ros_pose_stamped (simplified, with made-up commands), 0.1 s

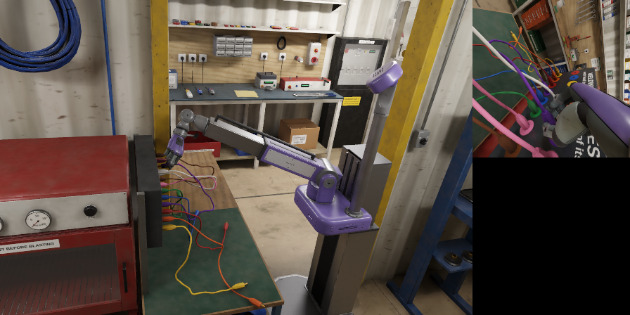R 815 -79 390, 52 -6 -85, 1 100 -7, 16, tips 13 33 122, 24 63 123, 6 64 123, -8 29 64, -17 30 56. Base. Camera 967 1343 1157, -28 -85 -45, -96 28 8
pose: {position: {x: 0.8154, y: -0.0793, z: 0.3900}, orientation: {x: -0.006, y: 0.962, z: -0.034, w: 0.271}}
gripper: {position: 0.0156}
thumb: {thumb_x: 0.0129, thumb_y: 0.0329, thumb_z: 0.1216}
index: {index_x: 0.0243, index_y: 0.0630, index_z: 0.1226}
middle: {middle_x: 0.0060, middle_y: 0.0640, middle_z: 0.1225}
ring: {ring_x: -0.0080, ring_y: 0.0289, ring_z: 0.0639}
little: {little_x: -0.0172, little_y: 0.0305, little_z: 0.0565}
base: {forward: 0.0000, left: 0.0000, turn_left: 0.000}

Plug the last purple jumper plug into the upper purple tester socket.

pose: {position: {x: 0.8211, y: -0.0786, z: 0.3897}, orientation: {x: -0.001, y: 0.963, z: -0.034, w: 0.266}}
gripper: {position: 0.0001}
thumb: {thumb_x: 0.0154, thumb_y: 0.0523, thumb_z: 0.1143}
index: {index_x: 0.0226, index_y: 0.0520, index_z: 0.1199}
middle: {middle_x: 0.0056, middle_y: 0.0535, middle_z: 0.1186}
ring: {ring_x: -0.0085, ring_y: 0.0291, ring_z: 0.0622}
little: {little_x: -0.0165, little_y: 0.0305, little_z: 0.0572}
base: {forward: -0.0001, left: 0.0002, turn_left: 0.000}
